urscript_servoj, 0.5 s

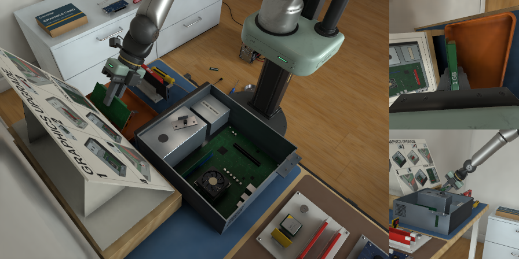R joints 21 43 15 97 -31 1 -74, 722 -91 56, 65 2 -76, -76 -2 -65, 16. Torso joints 470. Camera 961 449 693, -44 -39 -81, -71 70 5
servoj([0.3644, 0.7548, 0.2605, 1.6992, -0.5370, 0.0197, -1.2961])
rq_move(219)
set_torso([0.470])

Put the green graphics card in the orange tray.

servoj([0.3556, 0.7714, 0.2489, 1.6966, -0.5374, 0.0103, -1.2928])
rq_move(184)
